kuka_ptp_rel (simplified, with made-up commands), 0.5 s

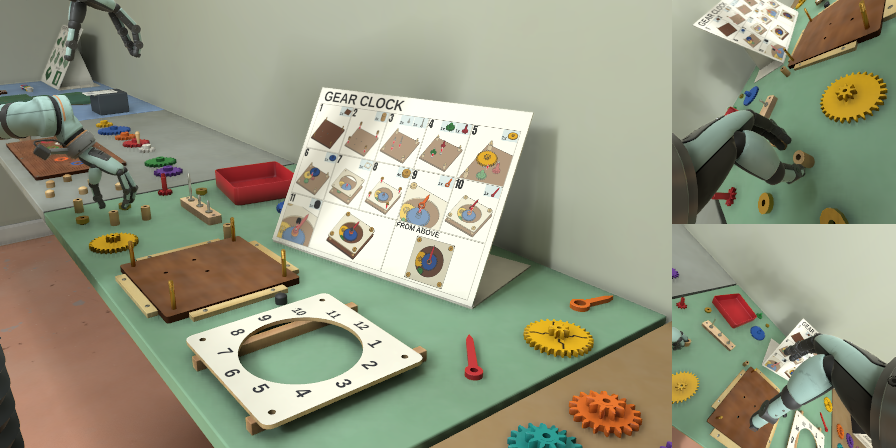R joints 134 49 -90 117 -117 93 -111, 405 -7 359, 0 0 -100, 100 0 0, 81, tips 13 -10 103, 18 89 104, 3 90 105. L joints 26 56 -32 121 66 -74 41, 437 202 46, 0 0 -100, -84 54 0, 32, tips 13 -17 105, 18 -62 106, 4 -62 105. Torso joints 264. Base. Camera 132 -1080 461, 51 78 -36, 83 -55 -2

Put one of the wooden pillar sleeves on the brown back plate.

L: PTP_REL {A1 -1.77, A2 -1.60, A3 -0.99, A4 -1.81, A5 -3.20, A6 2.52, A7 -1.94}
L: GRIP(18.0)
L: SET_thumb({thumb_x 0.1, thumb_y -7.5, thumb_z 0.1})
L: SET_index({index_x 0.0, index_y 9.3, index_z 0.0})
L: SET_middle({middle_x 0.0, middle_y 8.0, middle_z 0.0})
